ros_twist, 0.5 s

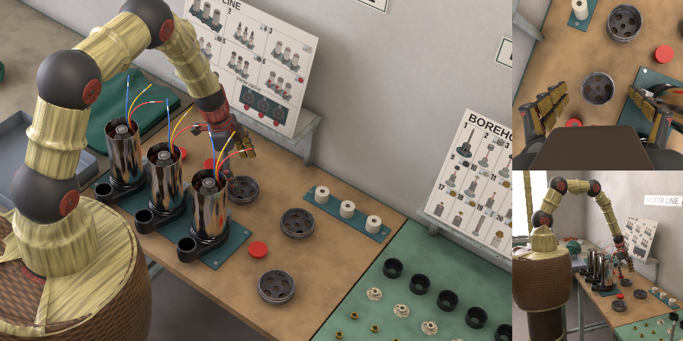R 626 -31 94, 13 -31 -94, -91 -41 1, 120. Base. Camera -482 -851 1594, 56 39 -73, 60 -80 4

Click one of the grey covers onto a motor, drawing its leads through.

twist: {linear: {x: 0.000, y: 0.000, z: -0.030}, angular: {x: 0.00, y: 0.00, z: 0.00}}
gripper: {position: 0.120}
cmd_vel: {linear: {x: 0.000, y: 0.000}, angular: {z: 0.000}}
